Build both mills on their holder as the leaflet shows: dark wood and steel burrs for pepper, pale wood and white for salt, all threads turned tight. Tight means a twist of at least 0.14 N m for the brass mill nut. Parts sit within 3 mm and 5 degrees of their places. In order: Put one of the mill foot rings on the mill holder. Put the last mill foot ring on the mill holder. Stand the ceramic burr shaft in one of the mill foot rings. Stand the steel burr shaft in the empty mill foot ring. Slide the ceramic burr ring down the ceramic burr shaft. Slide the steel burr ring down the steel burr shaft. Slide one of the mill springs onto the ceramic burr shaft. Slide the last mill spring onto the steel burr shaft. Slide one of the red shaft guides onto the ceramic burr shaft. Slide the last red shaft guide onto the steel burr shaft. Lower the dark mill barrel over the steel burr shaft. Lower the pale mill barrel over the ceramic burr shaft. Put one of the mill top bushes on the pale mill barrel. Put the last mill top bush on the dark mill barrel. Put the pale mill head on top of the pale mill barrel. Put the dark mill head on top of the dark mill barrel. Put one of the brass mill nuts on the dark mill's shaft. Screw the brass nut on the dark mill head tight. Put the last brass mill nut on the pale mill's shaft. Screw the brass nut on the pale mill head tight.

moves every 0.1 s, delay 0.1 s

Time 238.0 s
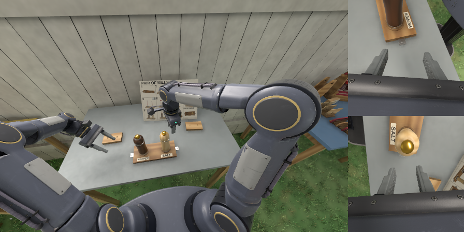C547 R497624338500600500463500593038e547537286 L412645326570570488483500402067e397556276

R550510511
R547509510
R542508509
R530505507
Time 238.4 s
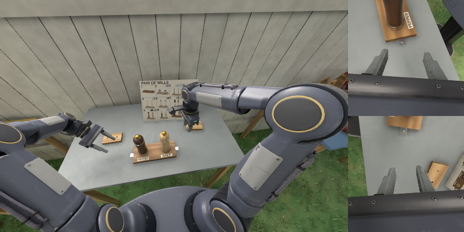C547 R518628343500600500463500593038e556537283 L412645326570570488483500402067e396556276

R519503504
R509501501
R503500499
hold
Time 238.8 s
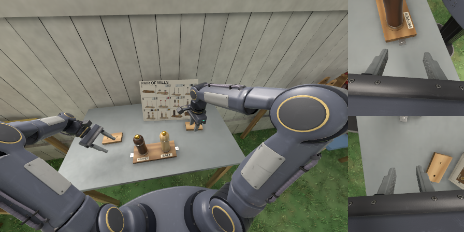C547 R525630345500600500463500593038e558537282 L412645326570570488483500402067e396556276

hold
hold
hold
R500500499
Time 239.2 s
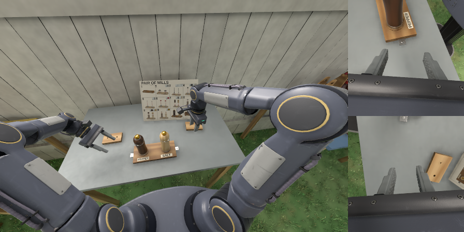C547 R525630345500600500463500593038e558537282 L412645326570570488483500402067e396556276

hold
hold
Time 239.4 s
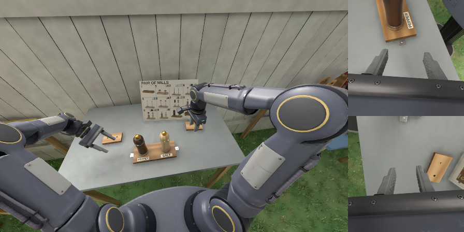C547 R525630345500600500463500593038e558537282 L412645326570570488483500402067e396556276

hold
hold
hold
hold
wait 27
done
